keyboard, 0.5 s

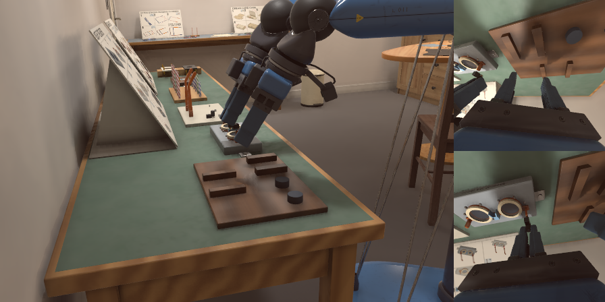R -6 225 814, -49 87 -11, 21 0 -98, 9. L 27 218 684, -49 87 10, -21 0 -98, 52. Base. Camera 302, -1 35 94, 100 4 0

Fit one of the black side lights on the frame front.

R> d2 f10 x9
